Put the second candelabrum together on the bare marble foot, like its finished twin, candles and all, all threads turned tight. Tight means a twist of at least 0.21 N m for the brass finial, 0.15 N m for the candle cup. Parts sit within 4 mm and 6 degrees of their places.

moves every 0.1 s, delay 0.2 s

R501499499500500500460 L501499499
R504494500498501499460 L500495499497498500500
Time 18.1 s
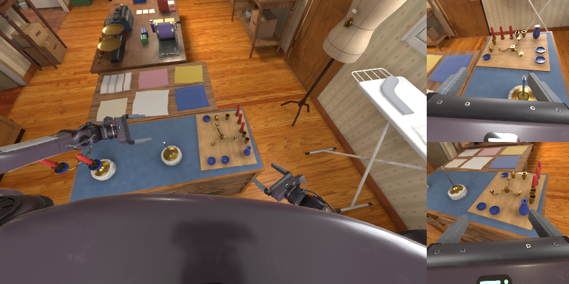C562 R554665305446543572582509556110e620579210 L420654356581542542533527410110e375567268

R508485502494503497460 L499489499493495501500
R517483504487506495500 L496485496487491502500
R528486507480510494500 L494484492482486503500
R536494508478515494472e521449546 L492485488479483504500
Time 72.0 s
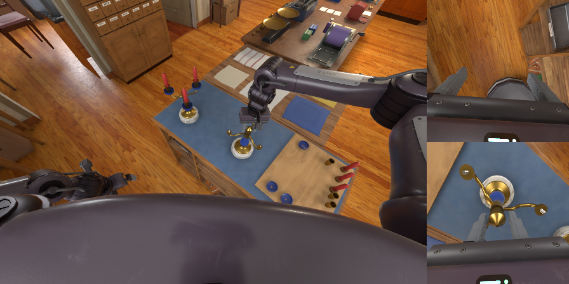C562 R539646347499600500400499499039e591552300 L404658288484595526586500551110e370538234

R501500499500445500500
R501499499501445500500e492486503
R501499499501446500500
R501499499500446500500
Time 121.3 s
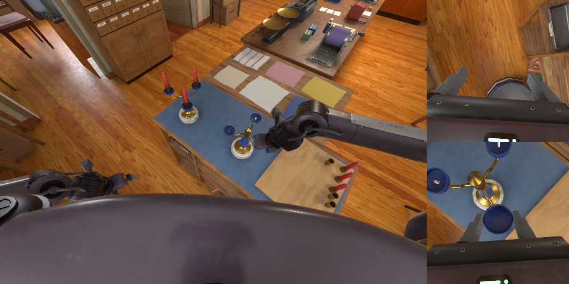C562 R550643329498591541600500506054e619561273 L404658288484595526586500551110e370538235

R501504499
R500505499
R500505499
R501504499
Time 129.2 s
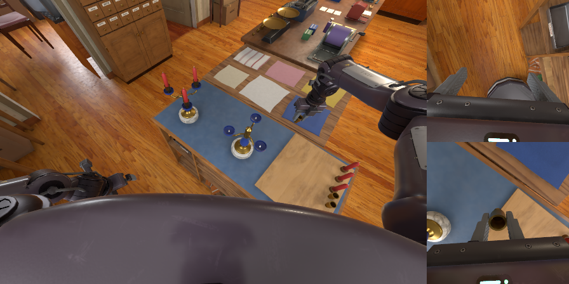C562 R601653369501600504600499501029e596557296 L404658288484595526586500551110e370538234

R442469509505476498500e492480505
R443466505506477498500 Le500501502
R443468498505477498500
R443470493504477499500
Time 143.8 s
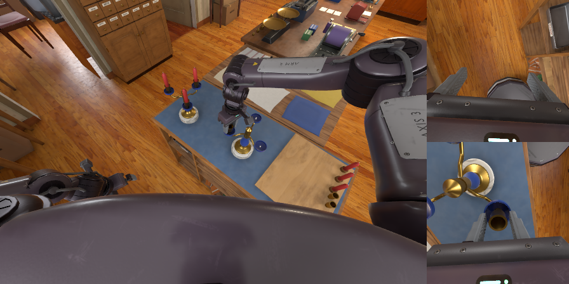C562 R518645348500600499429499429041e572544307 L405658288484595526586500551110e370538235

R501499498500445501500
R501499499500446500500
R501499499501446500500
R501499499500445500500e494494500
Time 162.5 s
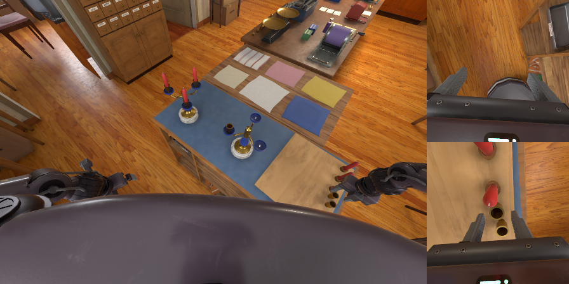C561 R639679282500600500572500430048e630553234 L404658288484595526586501551110e369538236

hold
R498499500
hold
R498499500
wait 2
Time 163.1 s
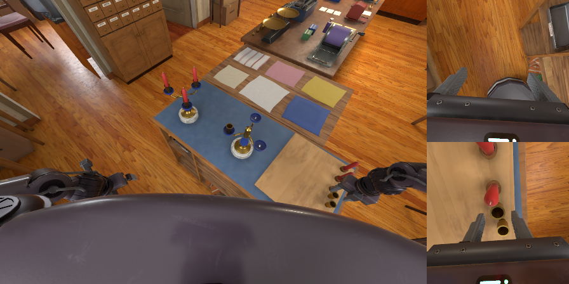C561 R639679282500600500572500430048e630553234 L404658288484595526586501551110e369538236

hold
R500507499
R501514499
R500515499e498507510
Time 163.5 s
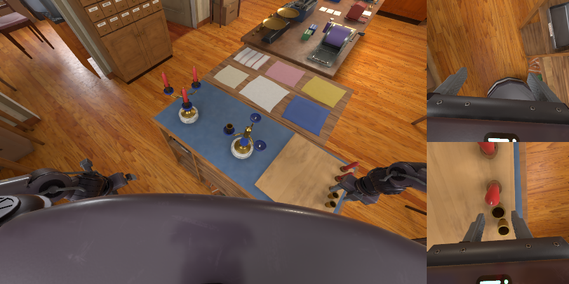C561 R638679283500600500571500430048e630553235 L404658288484595526586501551110e369538236

R500513499501500500500
R500512498
R500510500501500499477
R499507499
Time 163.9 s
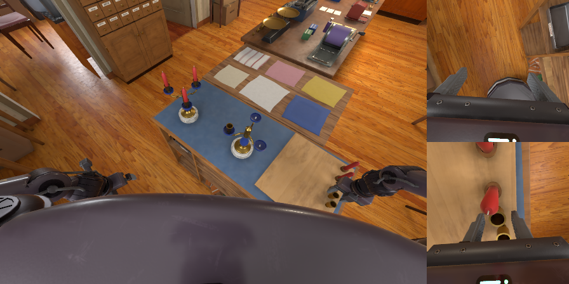C562 R639685282500600500572500430048e630555239 L404657288484595526586501551110e369538235

R499503499
hold
hold
hold
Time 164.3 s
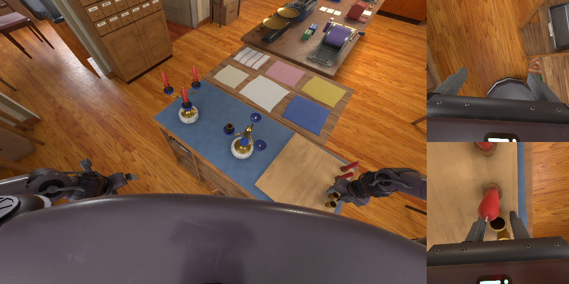C561 R639688282500600500572500430042e630556241 L404657288484595526586501551110e369537236

hold
R500499500500500500493
R500499500500500500504
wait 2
R498488500
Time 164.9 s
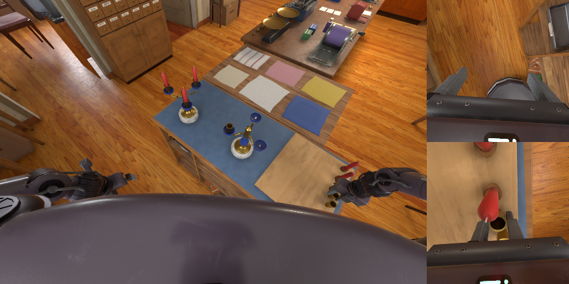C561 R639688283500600500572500430029e630556241 L404657288484595526586501551110e369537236

R495477502500499500500
R485475510500497500500
R475477519500495500500
R467480527499492501500
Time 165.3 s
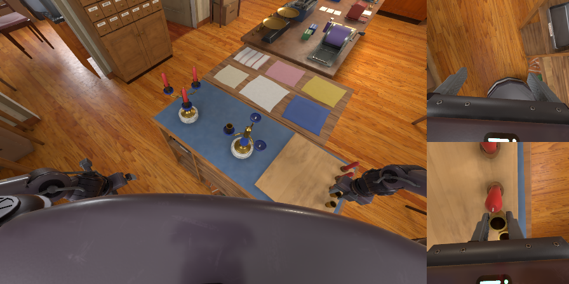C561 R637682284500600500572500431029e630554238 L404657288484595526586501551110e369537236

R462483533499491501500
R458485539500489500500
R456486543500487500500
R457486547500484500500
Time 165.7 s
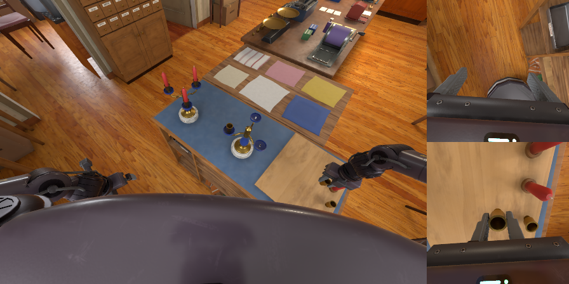C561 R622674297500600500580500440029e630554241 L404657288484595526586501551110e369538236

R460485550500482500500
R465482552500480500500
R468478552501478500500
R469472550502477500500
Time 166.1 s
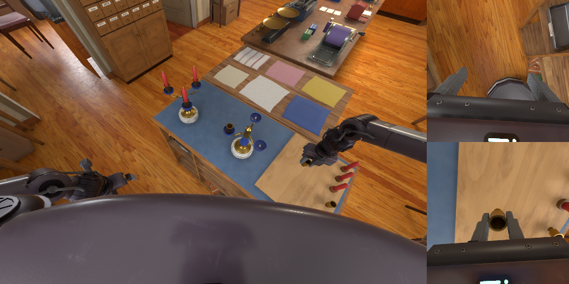C562 R604668318500600500593500463029e626555259 L404657288484595526586501551110e369537235

R468467546503476499500
R466463542504477498500
R464461538505478498500e480482530
R461459535505478498500
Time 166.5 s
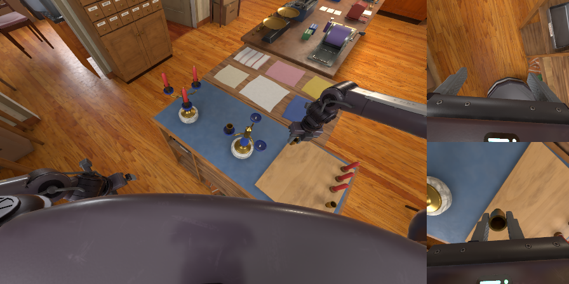C562 R590655340500600503600500498029e618553276 L404657288484595526586501551110e369537235

R459460532504478498500
R457463530503477499500
R454466529502476499500
R455479523498477499500
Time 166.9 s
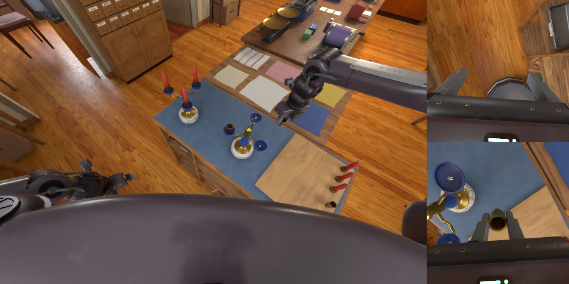C562 R573638356501600510595496531029e609546287 L404658288484595526586500551110e370537235

R459493516495478499500
R470507509493482499500
R481515503494488500500
R492517500496494501500
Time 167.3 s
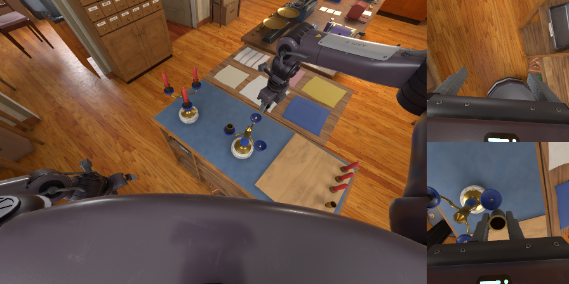C562 R554631365500600505578497562029e593541299 L405658288484595526586500551110e370537235

R500514498
R502508498
hold
hold
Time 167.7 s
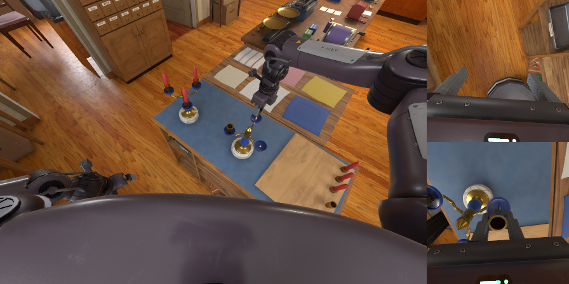C562 R550638366499600500573501568029e584545303 L405658288484595526586500551110e370537235

hold
hold
hold
R503499497
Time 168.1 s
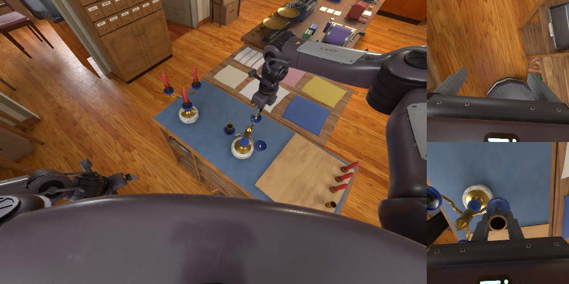C562 R550638366499600500573501568029e584545304 L404658288484595526586500551110e370537235

hold
hold
hold
hold
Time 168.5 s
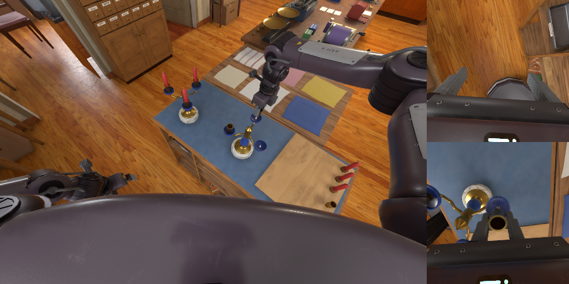C562 R551638365499600500573501568029e584545303 L404658288484595526586500551110e370537235

R501501499
R501503499500500499500
R501505499
R500505499501500499500
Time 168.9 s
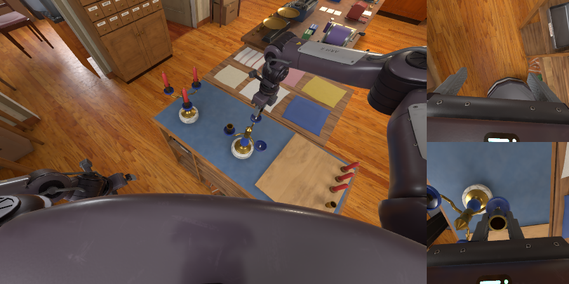C562 R551639366499600500573500568029e584545303 L405658288484595526586500551110e370537235

R500505499
R501505498
R501504498
R501504499
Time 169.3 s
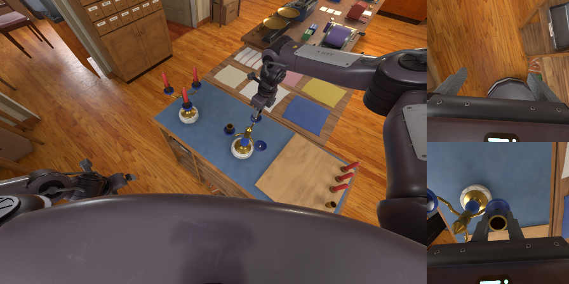C562 R551641366501600501573499568029e583546304 L405658288484595526586500551110e370537235

R501505499
R501505499
R501503499
R500501499
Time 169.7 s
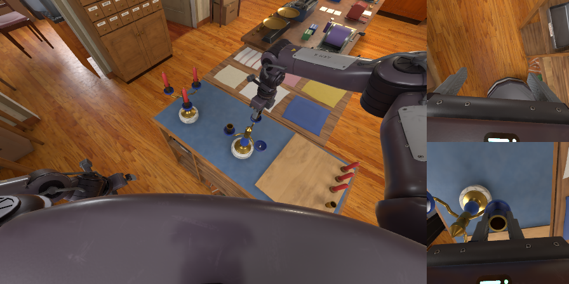C562 R551644366501600501573499568029e583547304 L405658288484595526586500551110e370537235

hold
hold
R500501499500521500500
R500501499500542500500
R500501498500550501500e498503502
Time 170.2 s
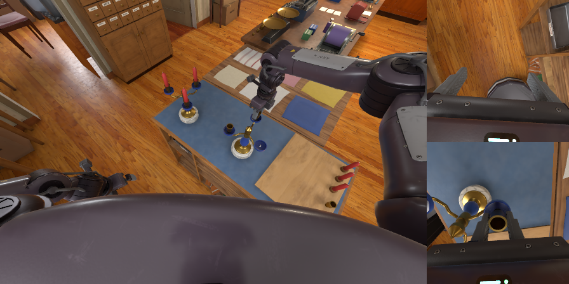C562 R551644366501600501573499568029e582548304 L404658288484595526586500551110e370537235

R500501498500551501500
R500501498500551500500e496500501
R500501498500550500500e496500501
R500501499500550500500e496503501
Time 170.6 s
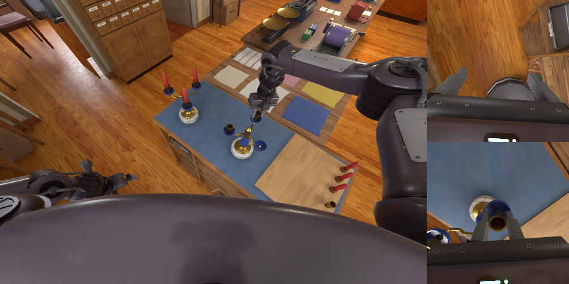C562 R551645366501600500600499506029e583550304 L404658288484595526586500551110e370538236

R500501499500550500500e495501502
R500500499500550500500
R500500499500550500500e497502501
R500500498500550500500e499499501 Le499502501
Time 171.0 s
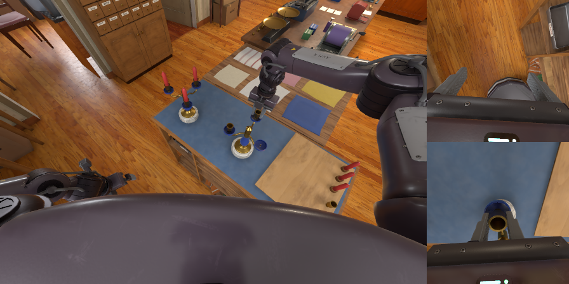C562 R551644366501600499576499435029e582549305 L404657288484595526586500551110e370537235

R500500499500550500500e497501501
R500500499500550501500e498498501 Le499500503
R500500499501550500500
R500500499500550500500e497500501
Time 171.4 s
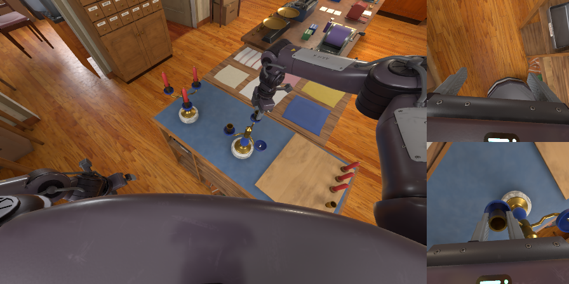C562 R551644366500600499510499400029e582549304 L404657288484595526586501551110e370537234

R500500499500550500500
R500500499500549500500e498503500
R500499499500550501500e499498501
R500499499500550501500
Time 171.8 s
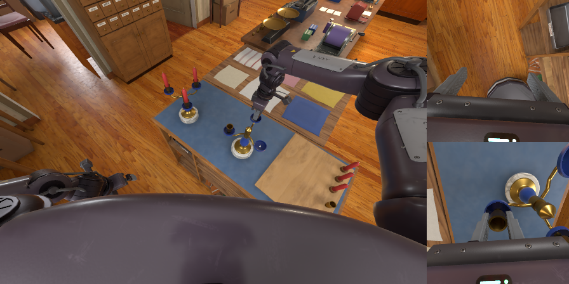C562 R551645366500600499438499421029e582550304 L404658288484595526586500551110e370538235

R500499499500550500500e499504499
R500499499500550500500e497501502
R500499499500547500511
R500499499500529500500
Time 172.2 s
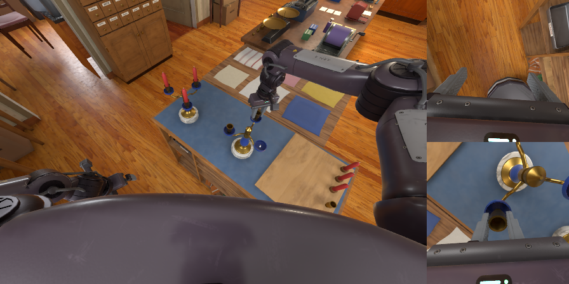C562 R551644366499600500401499485029e583550304 L404658288484595526586501551110e370537235

R500499499500511500500
hold
hold
hold
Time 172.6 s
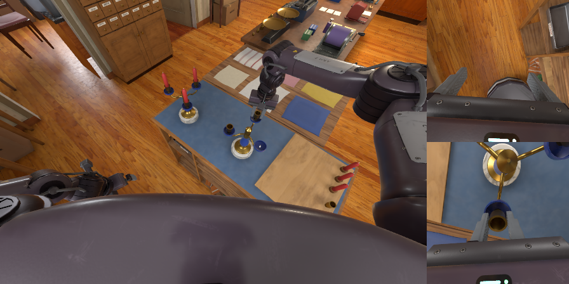C562 R550645366499600500405499530037e583552304 L404658288484595526586500551110e370538235

hold
hold
hold
hold
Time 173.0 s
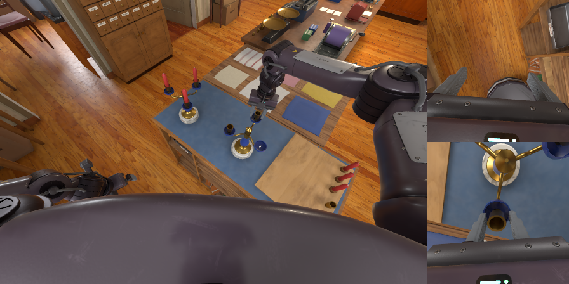C562 R550645366500600500405500531040e583552304 L405658288484595526586500551110e370538235

R501500498501477500500
R501500498501454500500
R501499498500446500500e493487502
R501498499500445500500
R501499499500445500500
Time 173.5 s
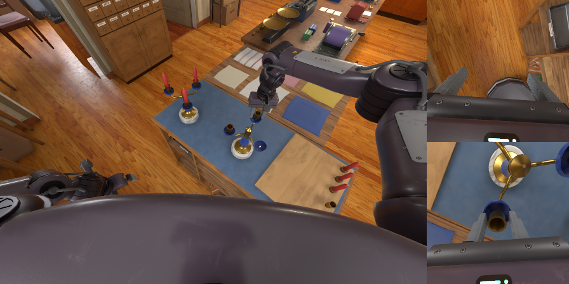C562 R551645366500600500400500497040e584551304 L405658288484595526586500551110e370538235

R500499499500446500500
R501499498500446500500e491488502
R501499498500446500500
R501499498500445500500e494496502
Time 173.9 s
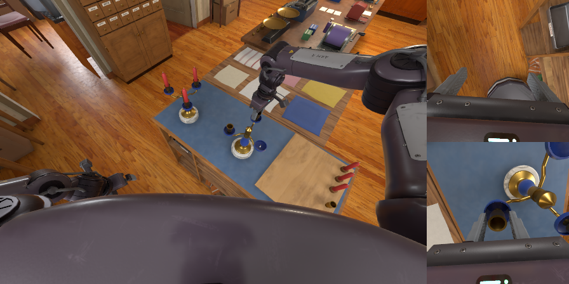C562 R550645366500600499435499424040e581545305 L404658288484595526586500551110e370538235

R501499499500445500500e496501502
R502501499500446500500e498502501
R502501499500446500500e498503501
R501499499500445500500e498501501
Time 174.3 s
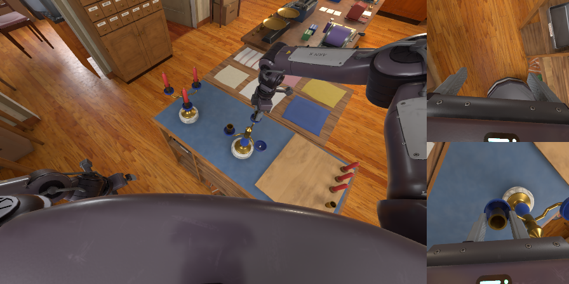C562 R550645366500600499513499401040e579542305 L405658288484595527586500551110e370538235

R501498498500446500500e497500501
R501499498500446500500e497502501
R501499499500445500500e498502501
R501500499500445500500
